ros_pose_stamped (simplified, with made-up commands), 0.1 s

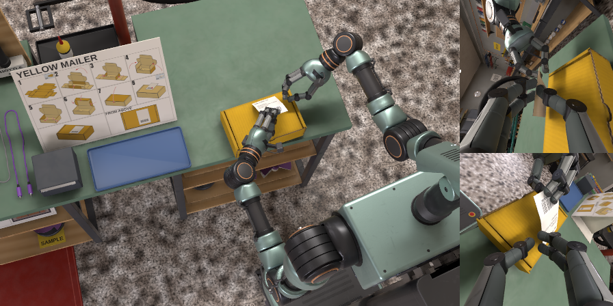R 564 -2 960, -9 75 -66, 65 55 53, 4, tips 0 -11 146, 12 10 147, -12 9 147. L 520 75 985, 61 -76 -21, -41 -8 -91, 0, tips 0 7 144, 12 -5 145, -12 -4 146. Base. Camera -38 529 2583, 29 -17 -94, -41 -91 4
right_pose: {position: {x: 0.5645, y: -0.0015, z: 0.9602}, orientation: {x: -0.298, y: -0.861, z: -0.371, w: 0.179}}
right_gripper: {position: 0.0036}
right_thumb: {thumb_x: 0.0000, thumb_y: -0.0112, thumb_z: 0.1456}
right_index: {index_x: 0.0115, index_y: 0.0097, index_z: 0.1466}
right_middle: {middle_x: -0.0115, middle_y: 0.0094, middle_z: 0.1467}
left_pose: {position: {x: 0.5197, y: 0.0746, z: 0.9850}, orientation: {x: -0.391, y: 0.672, z: -0.622, w: 0.093}}
left_gripper: {position: 0.0000}
left_thumb: {thumb_x: 0.0000, thumb_y: 0.0068, thumb_z: 0.1442}
left_index: {index_x: 0.0115, index_y: -0.0054, index_z: 0.1452}
left_middle: {middle_x: -0.0115, middle_y: -0.0043, middle_z: 0.1464}
base: {forward: 0.0000, left: 0.0000, turn_left: 0.000}

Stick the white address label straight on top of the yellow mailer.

right_pose: {position: {x: 0.5643, y: -0.0013, z: 0.9599}, orientation: {x: -0.298, y: -0.861, z: -0.371, w: 0.180}}
right_gripper: {position: 0.0038}
right_thumb: {thumb_x: 0.0000, thumb_y: -0.0110, thumb_z: 0.1456}
right_index: {index_x: 0.0115, index_y: 0.0093, index_z: 0.1468}
right_middle: {middle_x: -0.0115, middle_y: 0.0097, middle_z: 0.1469}
left_pose: {position: {x: 0.5201, y: 0.0745, z: 0.9796}, orientation: {x: -0.394, y: 0.673, z: -0.620, w: 0.091}}
left_thumb: {thumb_x: 0.0000, thumb_y: -0.0103, thumb_z: 0.1351}
left_index: {index_x: 0.0115, index_y: 0.0101, index_z: 0.1374}
left_middle: {middle_x: -0.0115, middle_y: 0.0135, middle_z: 0.1365}
base: {forward: -0.0001, left: -0.0001, turn_left: 0.000}
